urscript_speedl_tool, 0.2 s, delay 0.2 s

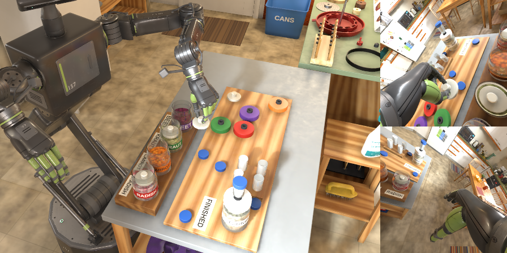R -367 710 632, 0 100 0, 83 0 -56, 96, tips 15 -12 123, 21 106 124, 4 106 125, -13 107 122, -28 104 102. L 35 824 940, 0 100 -1, -58 1 81, 8, tips 15 -30 124, 16 -61 125, 7 -44 65, -10 -41 57, -22 -41 52. Base. Camera 991, 0 68 74, 100 0 0

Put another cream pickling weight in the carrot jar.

speedl(in_tool([-0.002, 0.000, 0.000, 0.00, 0.00, 0.00]), a=5) # right
rq_move(0) # right
set_thumb([0.000, 0.000, 0.000]) # right
set_index([0.000, 0.000, 0.000]) # right
set_middle([0.000, 0.000, 0.000]) # right
set_ring([0.000, 0.000, 0.000]) # right
set_little([0.000, 0.000, 0.000]) # right
speedl(in_tool([0.261, 0.000, -0.032, 0.00, 0.00, 0.00]), a=5) # left
rq_move(255) # left
set_thumb([0.000, 0.000, 0.000]) # left
set_index([0.000, 0.000, 0.000]) # left
set_middle([0.000, 0.000, 0.000]) # left
set_ring([-0.002, -0.008, -0.003]) # left
set_little([0.000, 0.000, 0.000]) # left
set_base([0.000, 0.000, 0.00])
